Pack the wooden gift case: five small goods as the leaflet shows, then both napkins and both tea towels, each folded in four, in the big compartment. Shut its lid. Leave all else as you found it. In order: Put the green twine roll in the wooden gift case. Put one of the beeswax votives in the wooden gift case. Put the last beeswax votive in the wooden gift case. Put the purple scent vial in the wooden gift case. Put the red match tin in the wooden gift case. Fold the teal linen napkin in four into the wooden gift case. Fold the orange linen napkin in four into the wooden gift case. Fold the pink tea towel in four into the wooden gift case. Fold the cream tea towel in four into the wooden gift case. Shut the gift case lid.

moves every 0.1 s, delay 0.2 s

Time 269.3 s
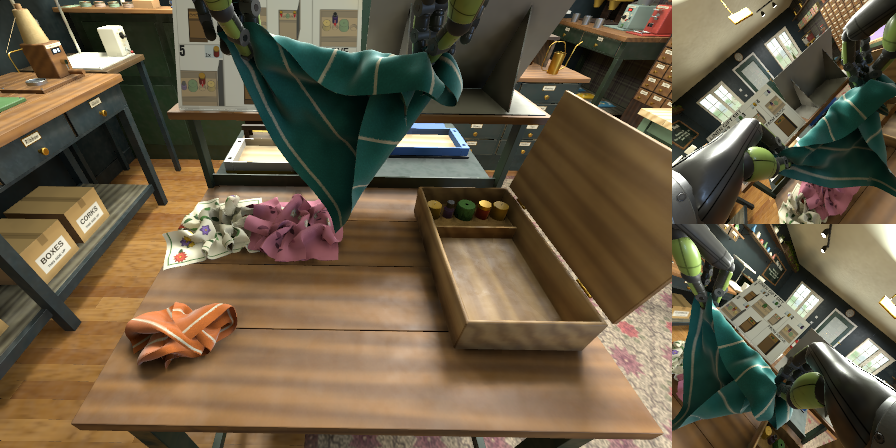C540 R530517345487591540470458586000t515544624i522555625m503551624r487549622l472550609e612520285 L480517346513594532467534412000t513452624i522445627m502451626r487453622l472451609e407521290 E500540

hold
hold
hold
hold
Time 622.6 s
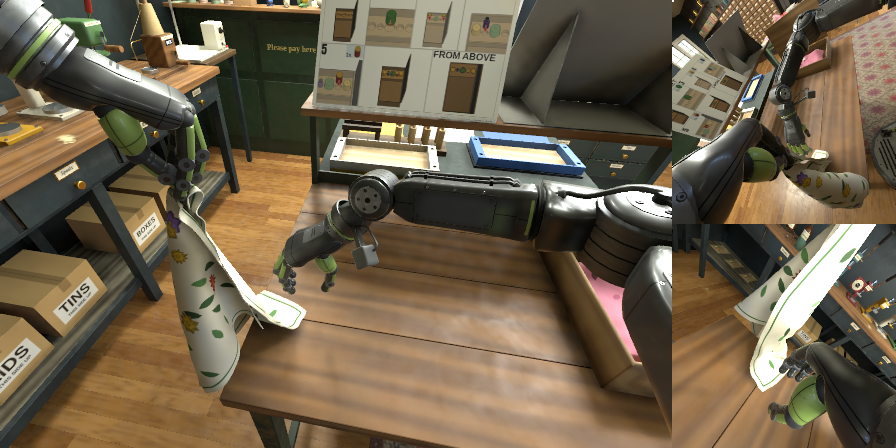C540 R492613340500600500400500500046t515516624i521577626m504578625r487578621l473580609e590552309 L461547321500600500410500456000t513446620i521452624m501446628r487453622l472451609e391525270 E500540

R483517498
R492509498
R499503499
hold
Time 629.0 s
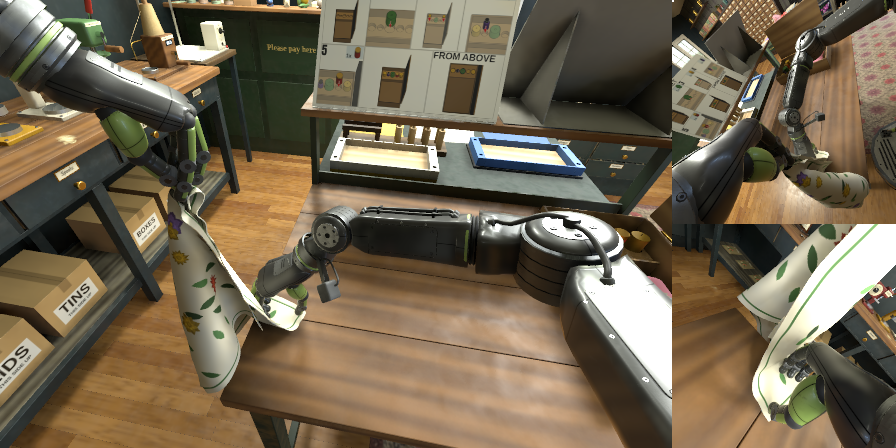C540 R481628337501600500400501493046t515516624i521577626m504578625r487578621l473580609e576563311 L461547321500600500410500456000t513446620i521452624m501445628r487453622l472451609e391525270 E500540

hold
hold
R502502499
R502504499
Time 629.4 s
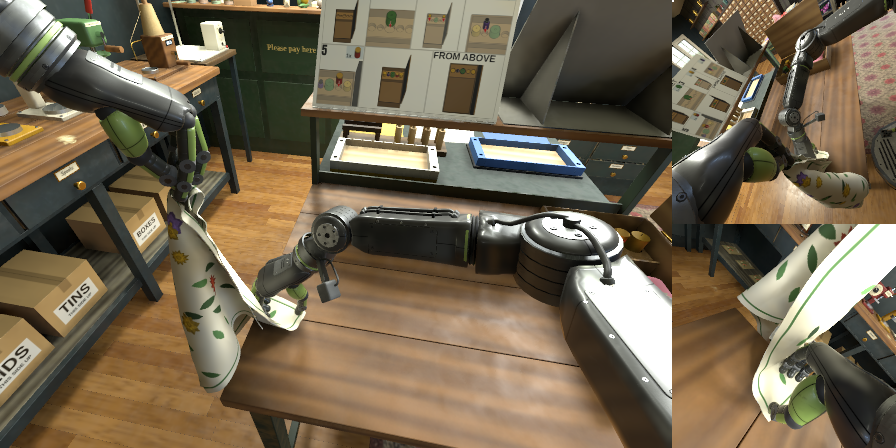C540 R481628337501600500400501493046t515516624i521577626m504578625r487578621l473580609e576563311 L461547321500600500410500456000t513446620i521452624m501445628r487453622l472451609e391525270 E500540

R502505499
R501505499
R501506499i500501499
R502506499500500500500
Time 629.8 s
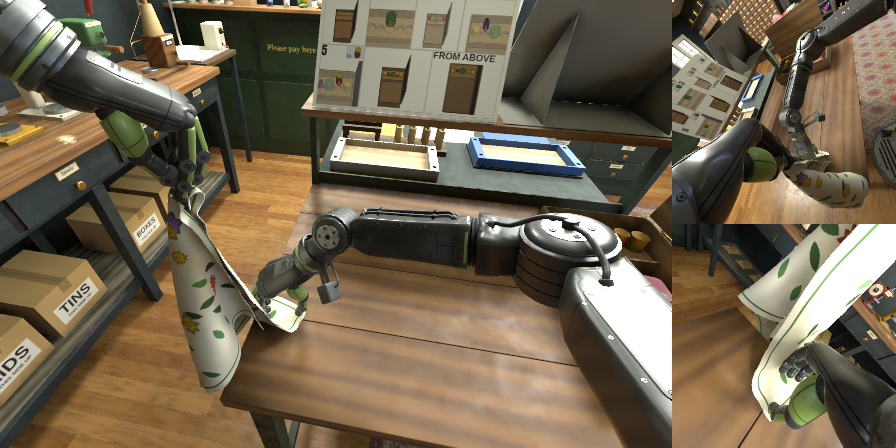C540 R481629337500600500400500493046t515516624i521576626m504578625r487578621l473580609e576563311 L461547321500600500410500456000t513446620i521452624m501445628r487453622l472451609e391525270 E500540

R502505499i500502500
Rt501500501
Rm501500501
hold
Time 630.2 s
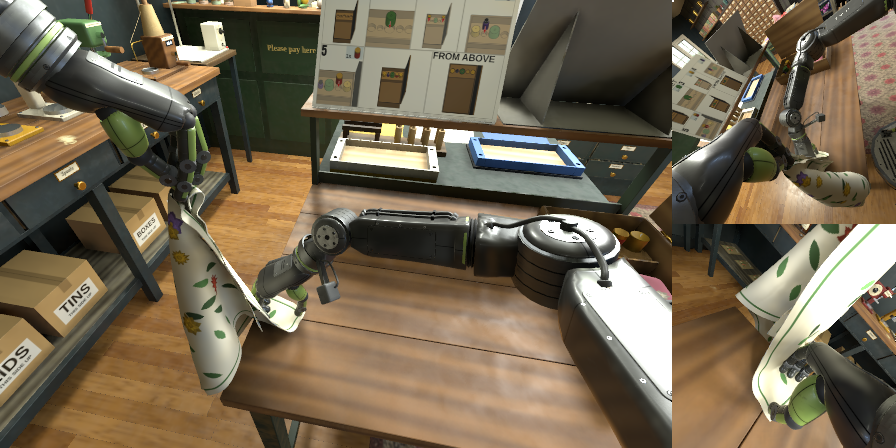C540 R480629338500600501400500493046t515516624i521577625m504578625r487578621l473580609e576564312 L461547321500600500410500456000t513446620i521452624m501445628r487453622l472451609e391526270 E500540

Ri500501500
hold
hold
hold
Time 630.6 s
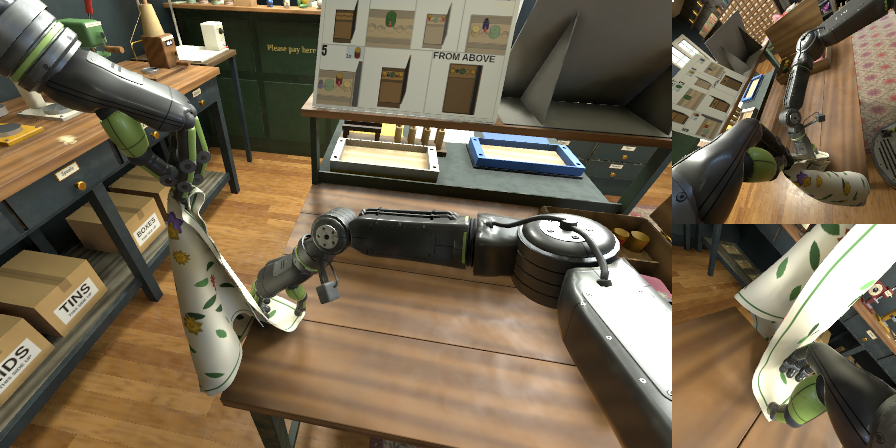C540 R480629338500600501400500493047t515516625i521578625m504577625r487578621l473580609e576564312 L461547321500600500410500456000t513446620i521452624m501445628r487453622l472451609e391526270 E500540

Ri500499500m499500500
Rt499501500
Rt499505500i500496500m500495500r500496500l500495500
Ri500495500r500495500
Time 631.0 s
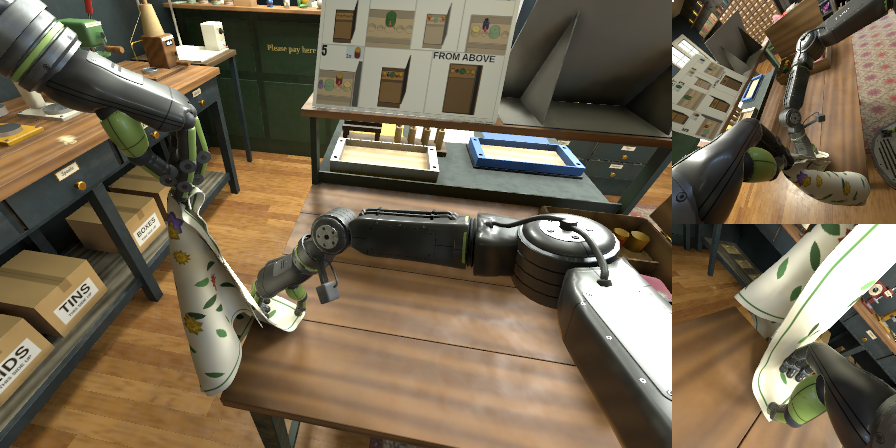C540 R480629338500600501400500493047t515516625i521578625m504577625r487578621l473580609e576564312 L461547321500600500410500456000t513446620i521452624m501445628r487453622l472451609e391526270 E500540

R503505498500500499500t500505500i500495500m500495500l500495500
Rt500506500i500495500m500495500r500495500l500495500
Ri500495500m500495500r500495500l500495500
Rt500506500m500495500r500495500l500495500
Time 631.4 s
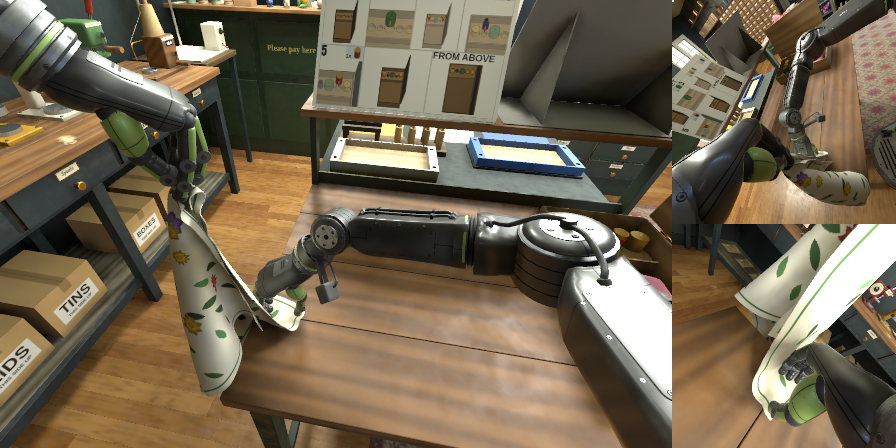C540 R480629338501600501400501493039t515519625i521573625m504572625r487573621l472574609e575563312 L461547321500600500410500456000t513446620i521452624m501445628r487453622l472451609e391525270 E500540

Rt500507499i500495500m500495500r500495500l500495500
Ri500495500m500495500r500496500l500495500
Rt501507500i500495500m500495500r500496500l500495500
Ri500495500m500495500r500496500l500495500
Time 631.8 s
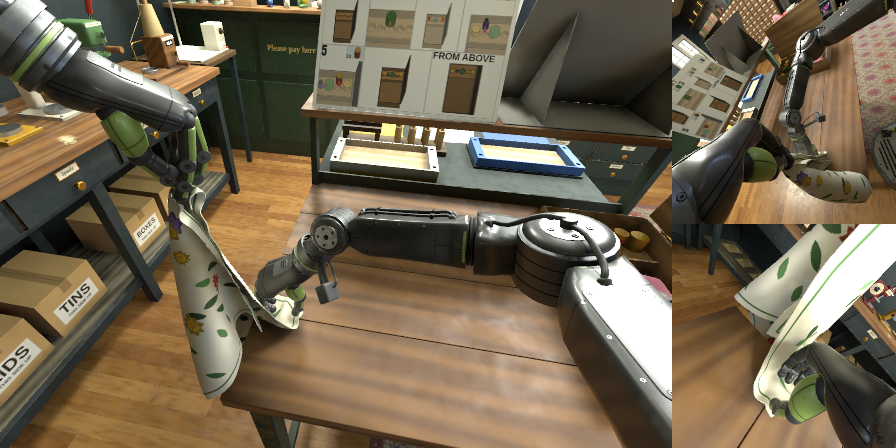C540 R480629338501600501400501493028t514524625i521567625m504566625r487567621l472568609e575563312 L461547321500600500410500456000t513446620i521452624m501445628r487453622l472451609e391526270 E500540

Rt500505500i500495500m500495500r500496500l500495500
Rt500506500i500495500m500495500r500496500l500495500
Rt500507500i500495500m500495500r500495500l500495500
Rt500507500i500495500m500495500r500495500l500495500
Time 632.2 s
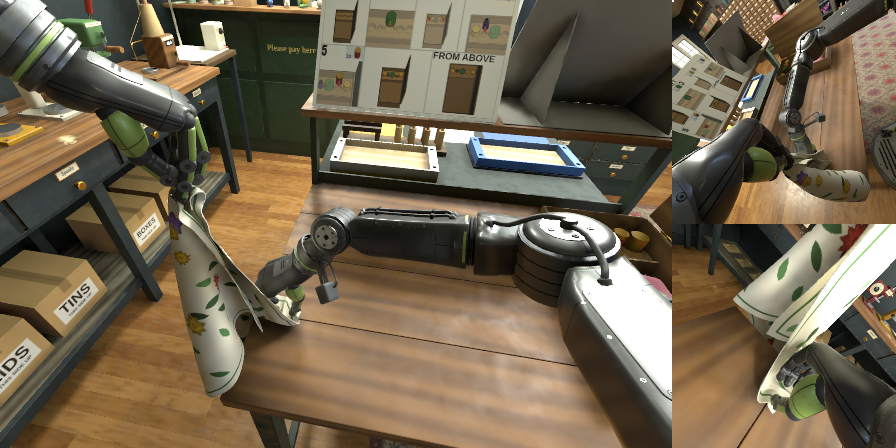C540 R480629338501600501400501493018t515528625i521562625m504560625r487562621l472561609e575563312 L461547321500600500410500456000t513446620i521452624m501445628r487453622l472451609e391526270 E500540

Rt500508499i500495500m500494500r500495500l500495500
Rt501508499i500494500m500494500r500495500l500495500
Rt501507500i500494500m500494500r500495500l501495500
R502505498t500506499i500494499m500494499r500495500l501495500
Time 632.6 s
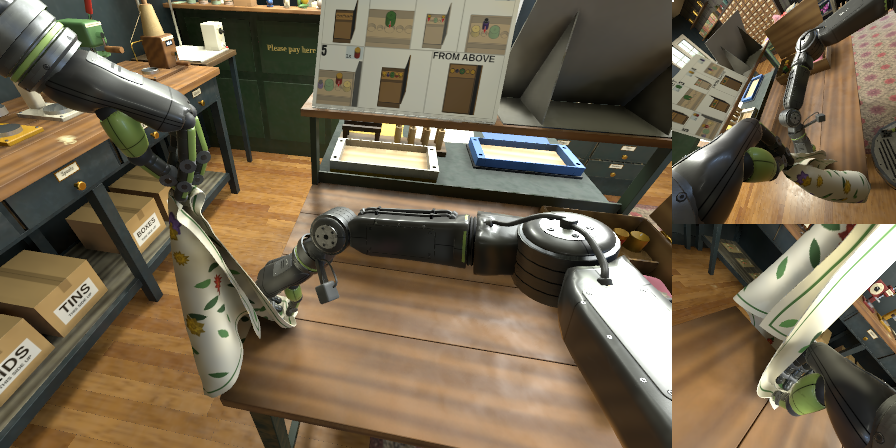C540 R480629338501600501400501493005t514535625i521556626m504553626r487556621l472555609e575563312 L461547321500600500410500456000t513446620i521452624m501445628r487453622l472451609e391526270 E500540

Rt500502499i500493498r500495500
Rt501514495i499492497m501494497r500495500
R503505498t503526491i498488495m501492496
Rt504535484i498483492m501490494
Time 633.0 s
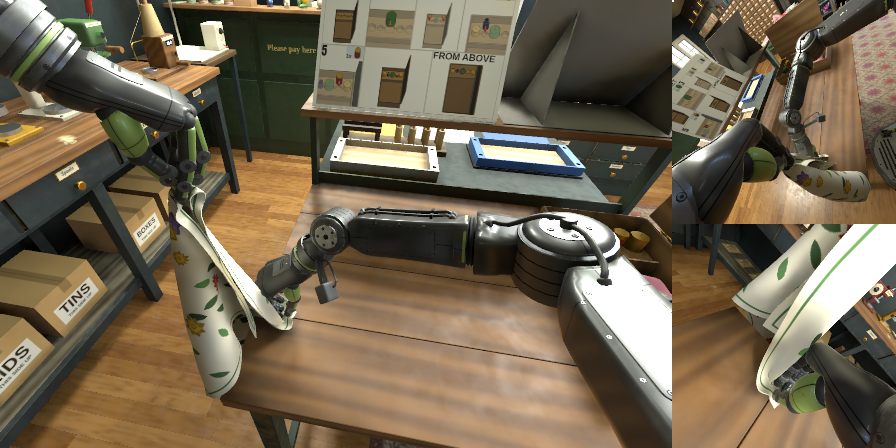C540 R480629338501600501400501493001t515535625i521551626m503550626r487549622l473549609e575563312 L461547321500600500410500456000t513446620i521452624m501445628r487453622l472451609e391526270 E500540

hold
hold
hold
Rt503530486
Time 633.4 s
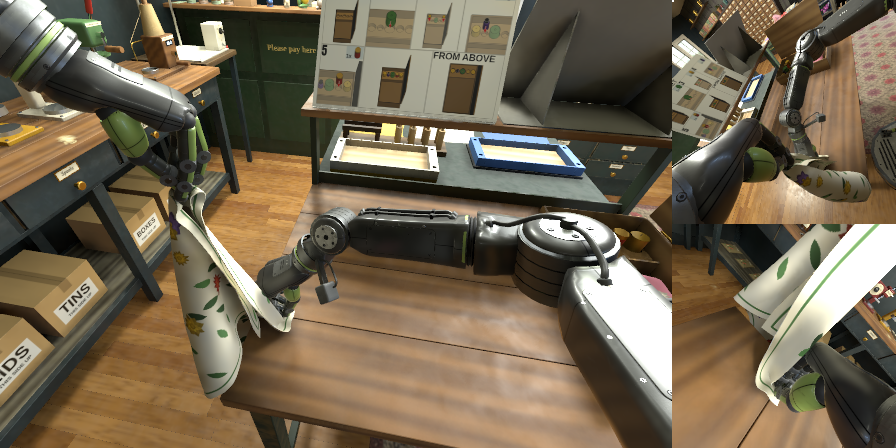C540 R480629337501600501400501493000t515540624i521550625m503549625r487547622l473549609e576563312 L461547321500600500410500456000t513446620i521452624m501445628r487453622l472451609e391526270 E500540

hold
hold
hold
hold
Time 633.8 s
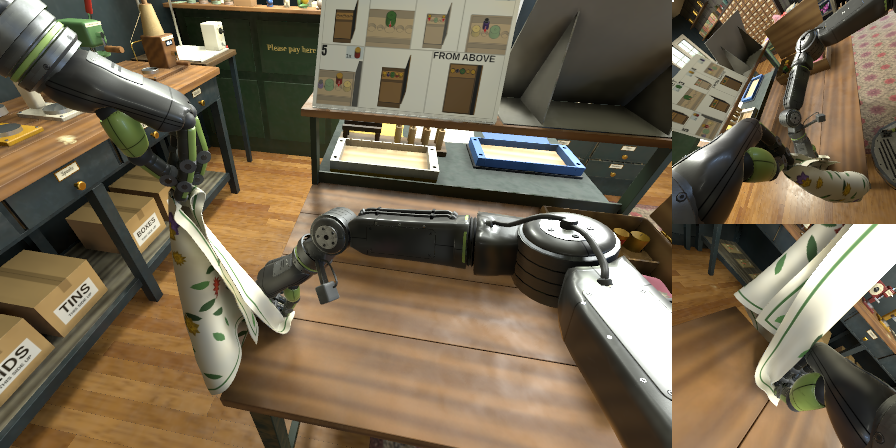C540 R480629337501600501400501493000t515541624i521551625m503549625r487547622l473549609e576563312 L461547321500600500410500456000t513446620i521452624m501445628r487453622l472451609e391525270 E500540

hold
hold
hold
hold
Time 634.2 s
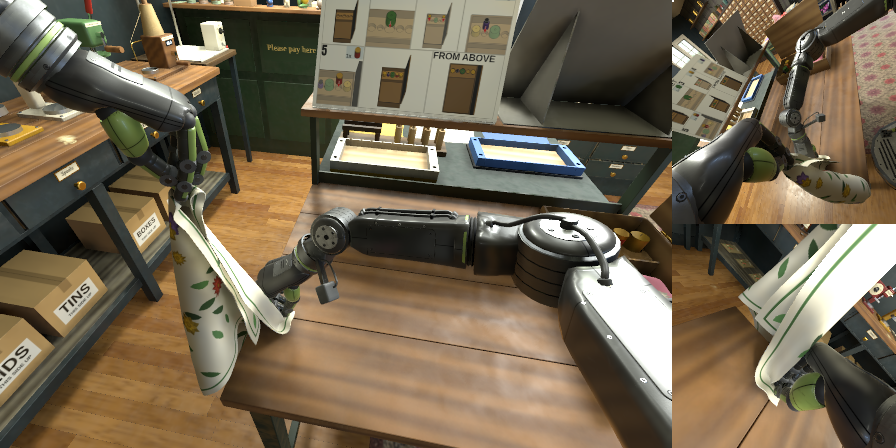C540 R480629337501600501400501493000t515541624i521551626m503549625r487547622l473549609e576563312 L461547321500600500410500456000t513446620i521452624m501445628r487453622l472451609e391526270 E500540

hold
hold
hold
hold
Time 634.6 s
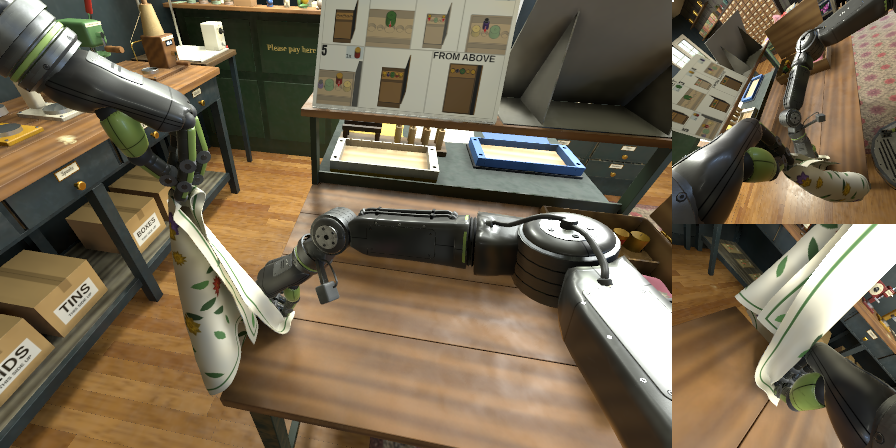C540 R480629337501600501400501493000t515541624i521551626m503549625r487547622l473549609e576563312 L461547321500600500410500456000t513446620i521452624m501445628r487453622l472451609e391526270 E500540

hold
hold
hold
hold
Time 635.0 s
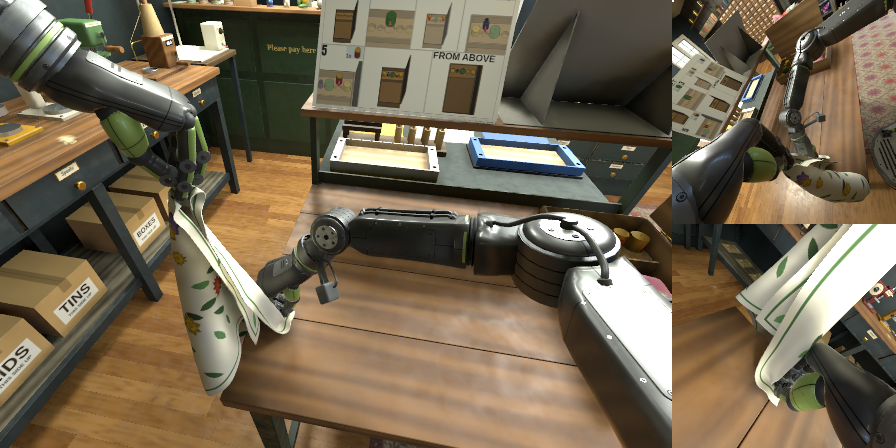C540 R480629337501600501400501493000t515541624i521551626m503549625r487547622l473549609e576563312 L461547321500600500410500456000t513446620i521452624m501445628r487453622l472451609e391526270 E500540

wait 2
R504503498 L504501499
R506500498499501500500 L506502499
R509495497499503500500 L508503500
R510491497500504501500 L510504500
R510489498500504501500m502491496 L511505499
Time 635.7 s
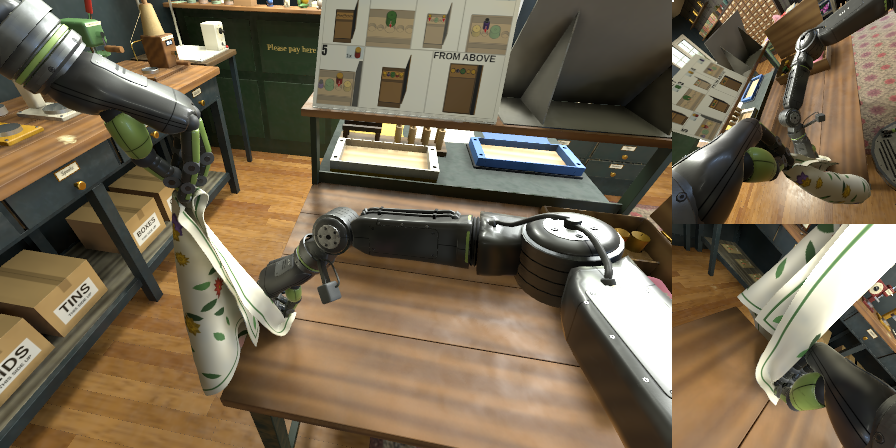C540 R482628337501600500400501494000t516541624i521551626m503549625r487547622l473549609e577563311 L463548321500600500410500456000t513446620i521452624m501445628r487453622l472451609e391525270 E500540

R510489497500503500500 L511505499
R510489497500503500500 L510504499
R510489498499504501500 L510504499
R509492499499503501500 L509504499
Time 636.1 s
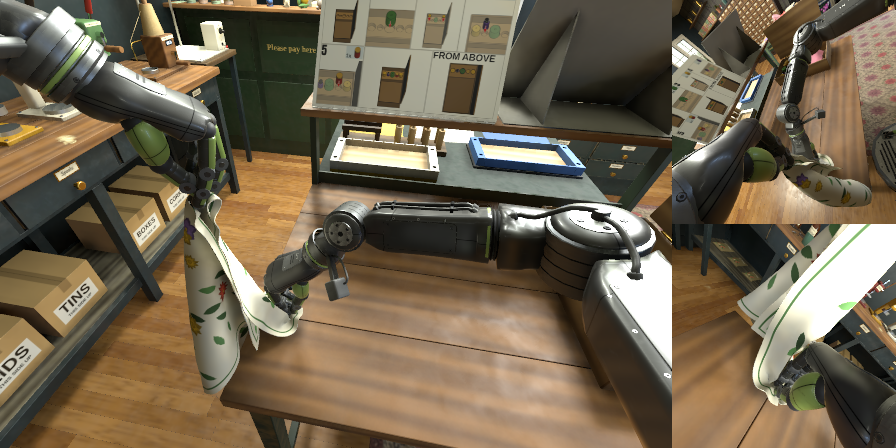C540 R485624336501600500400501499000t516541624i521551626m504549626r487547622l473549609e581560311 L466550321500600500410500456000t513446620i521452624m501445628r487453622l472451609e392525272 E500540

R506494498500502500500 L507503499
R504497499 L504502500
hold
L502500499
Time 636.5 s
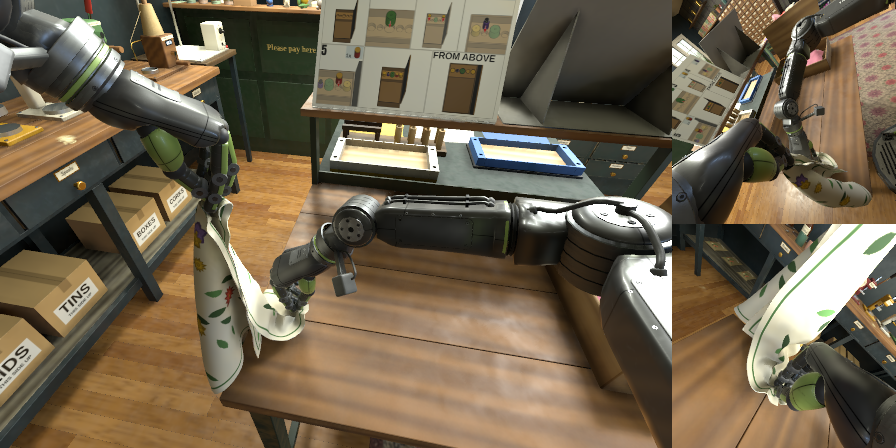C540 R488620336500600500400500504000t516541624i521551626m504549626r487547622l473549609e585557310 L469551321500600500410500456000t513446620i521452624m501445628r487453622l472451609e393525273 E500540

hold
hold
hold
hold
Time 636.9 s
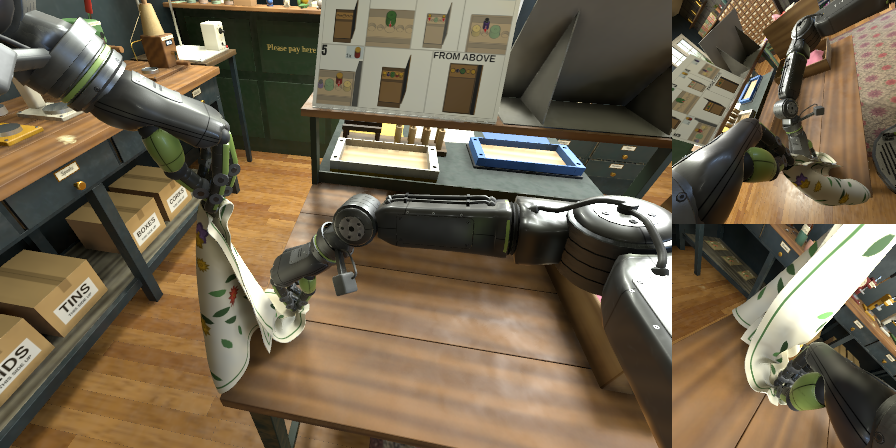C540 R488620336500600500400500504000t516541624i521551626m504549626r487547622l473549609e586556310 L469551321500600500410500456000t513446620i521452624m501445628r487453622l472451609e393525273 E500540

hold
hold
hold
hold
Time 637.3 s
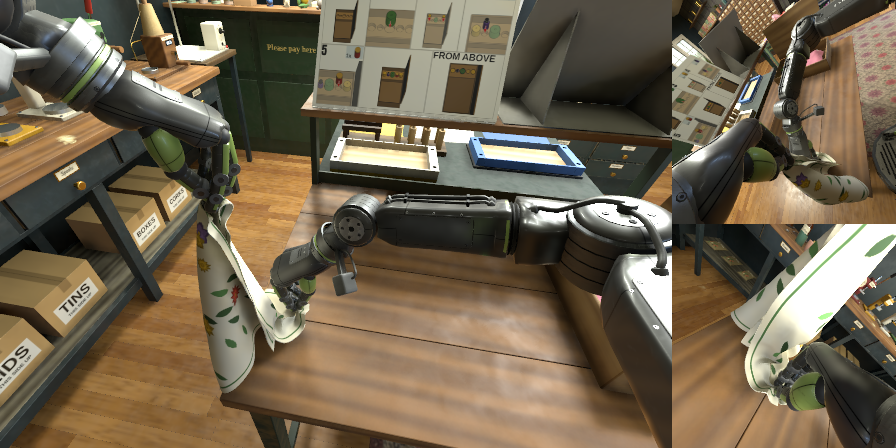C540 R488620336500600500400500504000t516541624i521551626m504549626r487547622l473549609e586556310 L469551321500600500410500456000t513446620i521452624m501445628r487453622l472451609e393525273 E500540

hold
hold
hold
hold
hold
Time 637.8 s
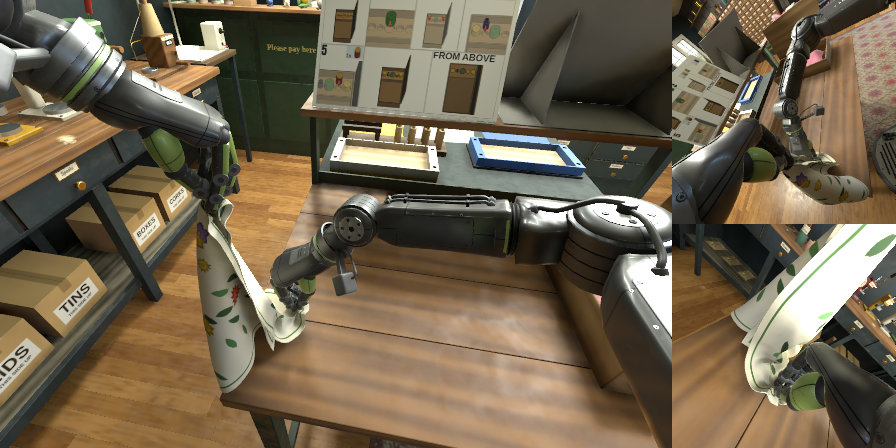C540 R488620336500600500400500504000t516541624i521551626m504549626r487547622l473549609e586557310 L469551321500600500410500456000t513446620i521452624m501445628r487453622l472451609e393525273 E500540

hold
hold
hold
hold
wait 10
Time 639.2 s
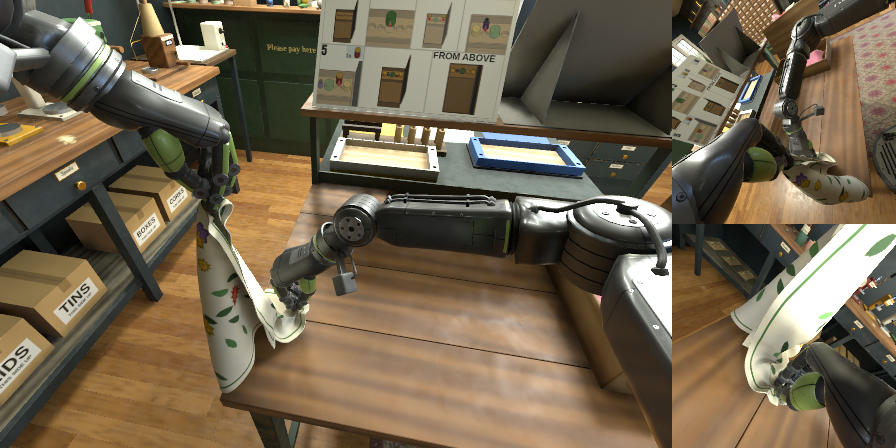C540 R488620336500600500400500504000t516541624i521551626m504549626r487547622l473549609e586556310 L469551321500600500410500456000t513446620i521452624m501445628r487453622l472451609e393525273 E500540

hold
hold
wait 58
R505496498500501500500 L503500500
R509491498500503500500 L504499500
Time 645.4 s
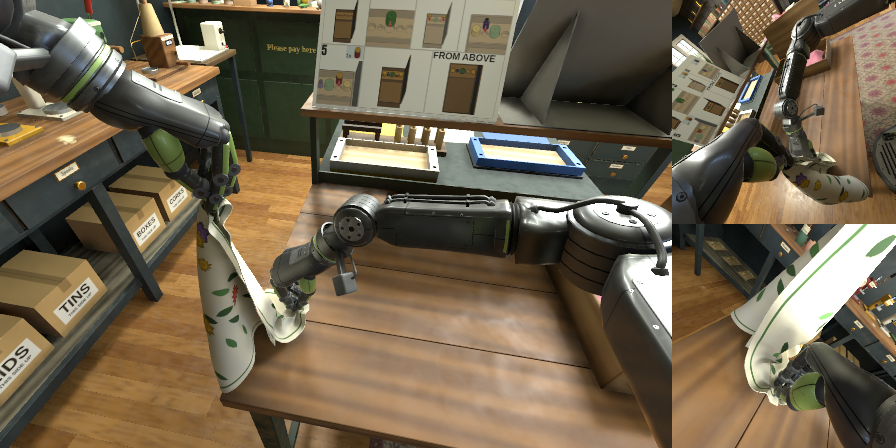C540 R488620336500600500400500504000t516541624i521551626m504549626r487547622l473549609e586556310 L469551321500600500410500456000t513446620i521453624m501445628r487453622l472451609e393525273 E500540

R514485498500505500500e495483501 L505499499
R518481497500506501500e499478500 L506498499
R519479496500507501500e501479499 L506498499
R519480496500507500500 L506498500
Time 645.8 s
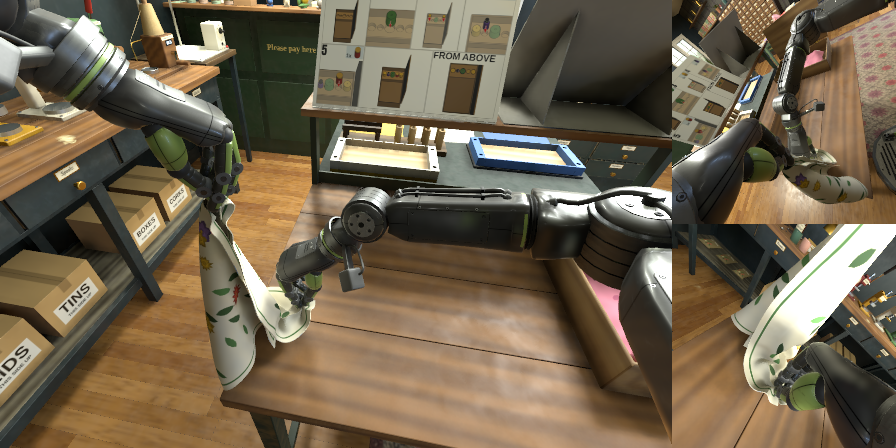C540 R492615335500600500400500509000t516541624i521551626m504549626r487547622l473549609e589553309 L470551321500600500410500456000t513446620i521453624m501445628r487453622l472451609e394524274 E500540

R518480497500507500500 L506499500
R518480497500506500500i498482492 L506499500
R519479497499506500500 L506499500
R519479497499507500500t503530485 L506498499
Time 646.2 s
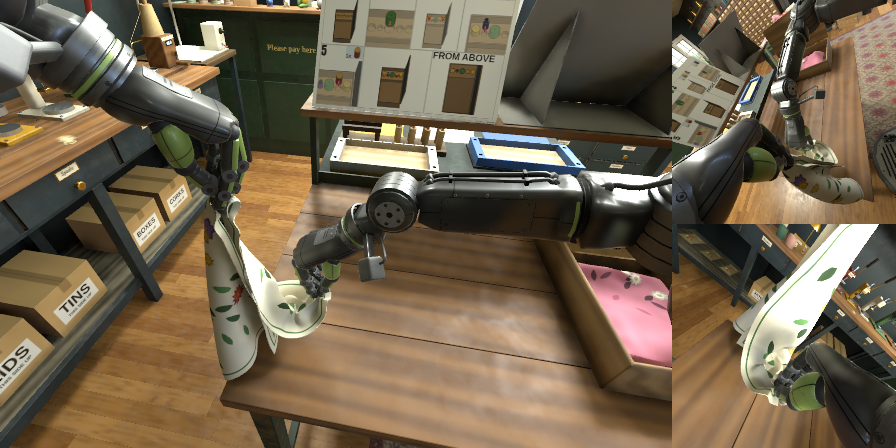C540 R499606334500600500402500519000t516541624i521551626m504548626r487547622l473549609e597546306 L472550321500600500410500456000t513446620i521453624m501445628r487453622l472451609e395523275 E500540

R519479496500507500500 L506498499
R519479496500507500500e499478496 L506498499
R519480496500507500500 L506499499e490506489
R519481496500507500500m501490495 L506499499
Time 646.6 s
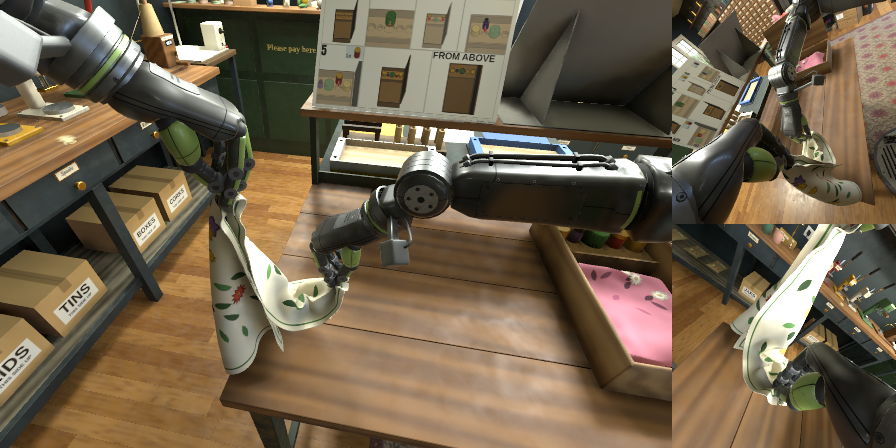C540 R506597333500600500404500529000t516541624i522549625m504548626r487547622l473549609e605540301 L473549321500600500410500456000t513446620i521453624m501445628r487453622l472451609e396522276 E500540

R520481495500506500500 L506498499
R520481494499507500500 L506498499
R520480494499507500500 L507498499
R520481494500507500500 L507499499
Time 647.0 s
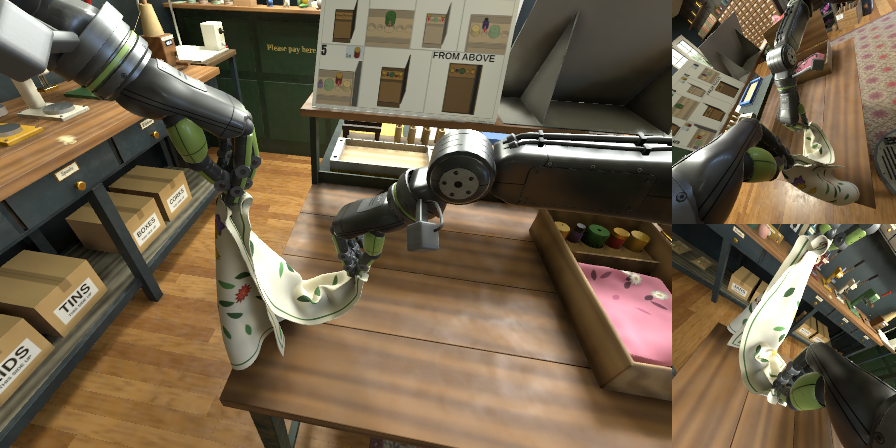C540 R514588331499600500408499539000t515542624i522549625m502547625r487547622l473549609e612534295 L475548321500600500410500456000t513446620i521453624m501445628r487453622l472451609e397521276 E500540

R520481493500507500500t504527487 L506499498
R520482493500507500500 L506499498
R520482493500507499500 L506499498
R521481494500507499500e497482495 L507498498
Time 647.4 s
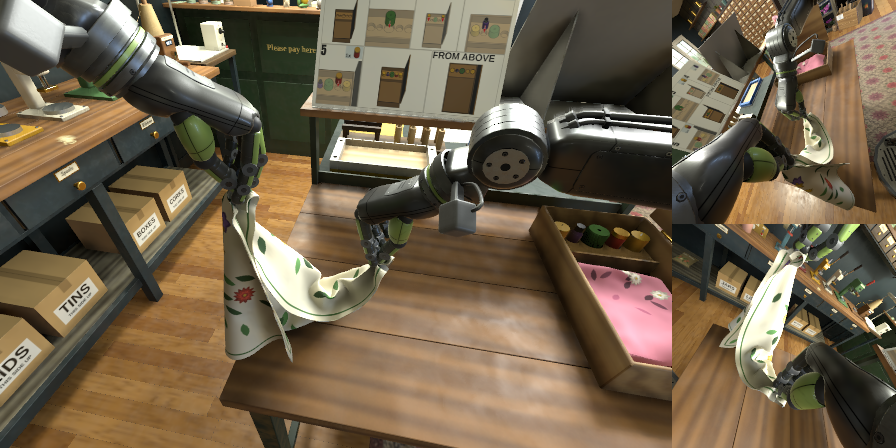C540 R522579329499600500413500549000t514545623i522549625m502549626r487547622l473549609e618531288 L477548320500600500410500456000t513446620i521453624m501445628r487453622l472451609e398520277 E500540

R521481494500507500500e496482495 L507498498
R520481493499507500500e496484496 L506498498
R520482493499506500500e496485497 L506499498
R520481493500506500500 L506499498
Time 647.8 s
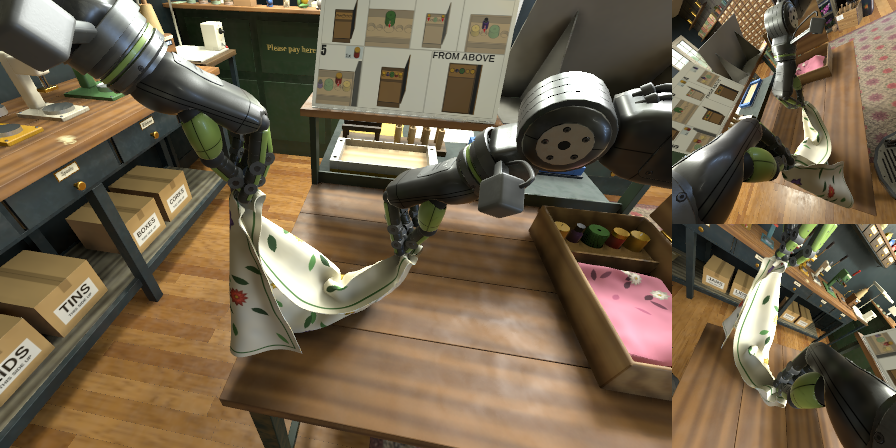C540 R530571326500600500418500558000t514546623i522549625m502549626r487547622l473549609e624528281 L479547320500600500410500456000t513446620i521453624m501444628r487453622l472451609e399519278 E500540

R520481493500507500500 L507499498
R520482493500508500500 L506499498
R521482493500508500500 L506499498
R520481492500508500500 L506500497
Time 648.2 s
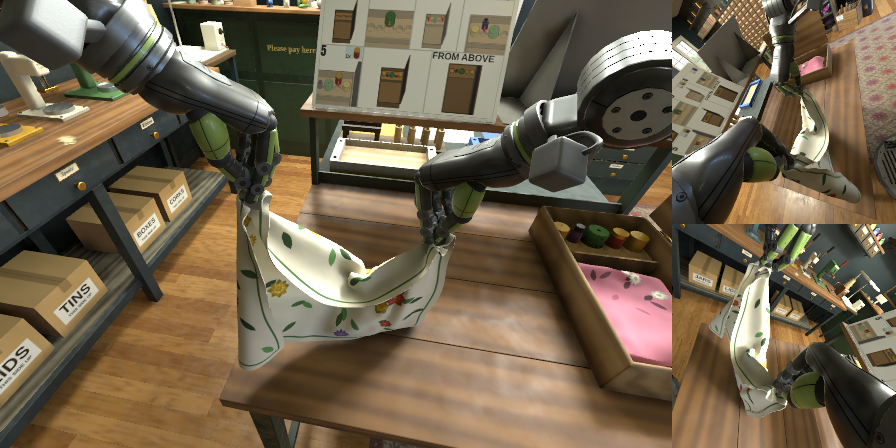C540 R538563323500600500425500566000t514546623i522549625m502549626r487547622l473549609e629527273 L481547319500600500410500456000t513446620i521453624m501444628r487453622l472451609e400518279 E500540

R520481492500508500500 L507500497
R520481493500508500500 L506500497
R521481493499508500500 L506500497
R520482493499508499500 L506500497
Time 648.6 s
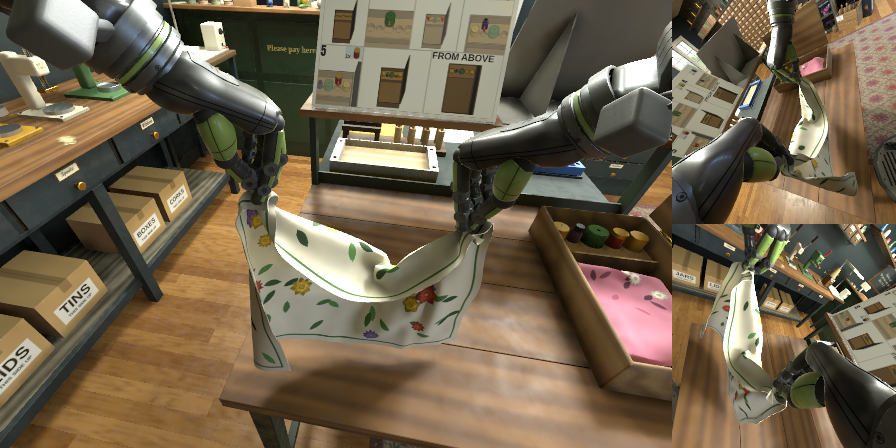C540 R546555320500600500433499575000t514546623i522550625m502549626r487547622l473549609e632527267 L483546319500600500410500456000t513446620i521453624m501444628r487453622l472451609e401517279 E500540

R516486494500506499500 L505500497
R512490495500504500500 L504500497
R507495497
R503498499500501500500e488481509
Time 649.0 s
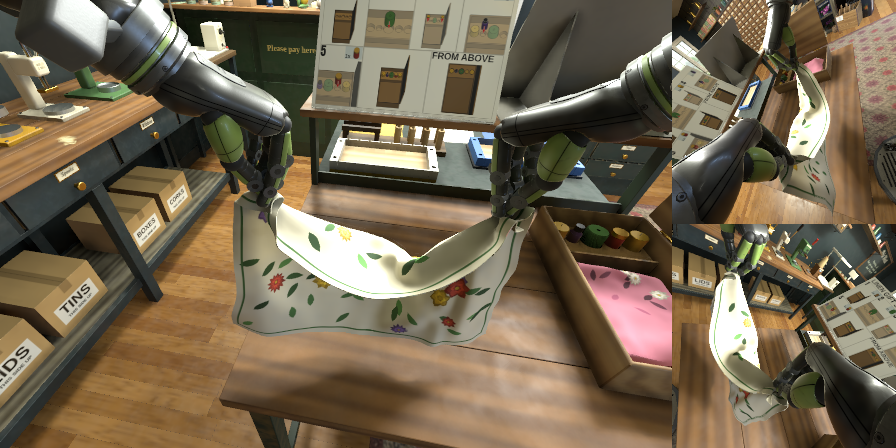C540 R552548318500600500441500581000t514546623i522550625m502549626r487547622l473549609e634527262 L485546318500600500410500456000t513445620i521453624m501444628r487453622l472451609e402516280 E500540

hold
R502501499
hold
hold
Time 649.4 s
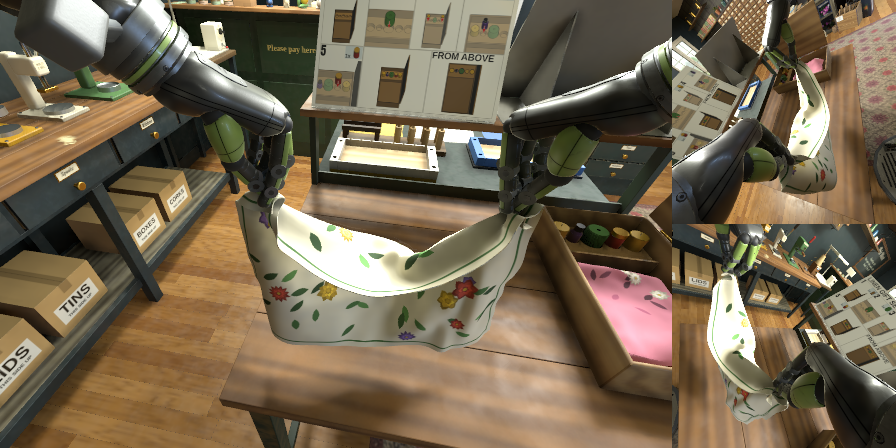C540 R553546318500600500443500582000t514546623i522550625m502549626r487547622l473549609e635526260 L485546317500600500410500456000t513445620i521453624m501444628r487453622l472451609e402516280 E500540

hold
hold
hold
hold
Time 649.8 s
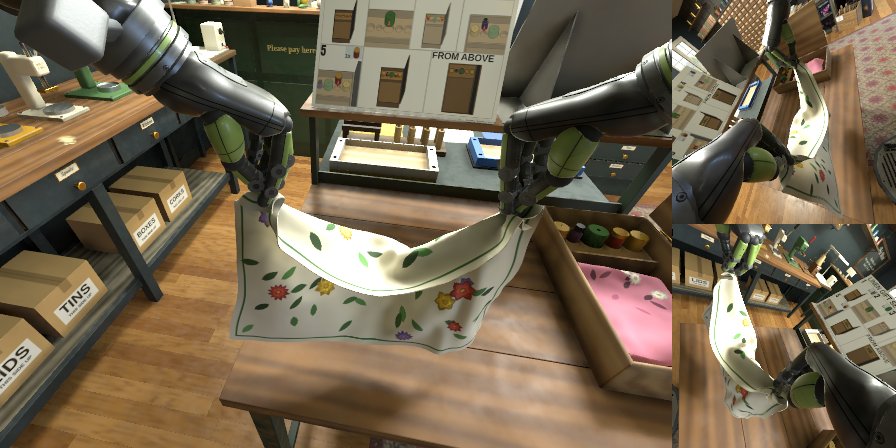C540 R553547317500600500443500582000t514546623i522550625m502549626r487547622l473549609e635526260 L485546317500600500410500456000t513445620i521453624m501444628r487453622l472451609e402516280 E500540

hold
hold
hold
hold
